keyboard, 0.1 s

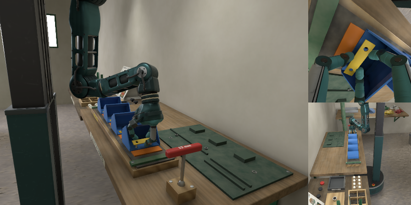R -23 319 670, -14 95 27, -46 -31 83, 35, tips 0 -22 152, 25 15 152, -23 13 152. Base. Camera 1242, 1 26 97, 100 -4 0

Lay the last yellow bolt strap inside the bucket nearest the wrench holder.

> a1 f3 w2 x15
